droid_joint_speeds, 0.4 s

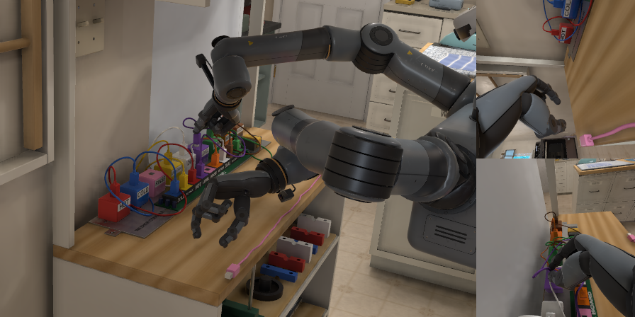R joints 117 20 -104 54 -92 90 -16, 678 21 91, 63 10 -77, -9 -98 -20, 0, tips 17 36 123, 24 53 124, 6 44 75, -13 40 66. L joints 130 110 -128 144 -141 107 -122, 384 411 61, -13 75 -65, -91 -36 -23, 18, tips 17 -22 123, 26 -70 125, 6 -44 75, -13 -40 66. Torso joints 454. Base. Camera -201 1351 607, 47 -81 -34, -85 -53 8

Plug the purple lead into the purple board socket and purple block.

[-0.01, 0.00, 0.00, -0.01, 0.00, -0.01, 0.00, 1.00, 0.000, 0.013, -0.003, -0.002, -0.015, -0.006, 0.000, 0.001, -0.007, 0.000, -0.001, -0.007, 0.00, 0.00, 0.00, 0.00, 0.00, 0.00, 0.00, 0.81, 0.000, 0.000, 0.000, 0.000, 0.000, 0.000, 0.000, 0.000, 0.000, 0.000, 0.000, 0.000, 0.000, 0.000, 0.000, 0.000]
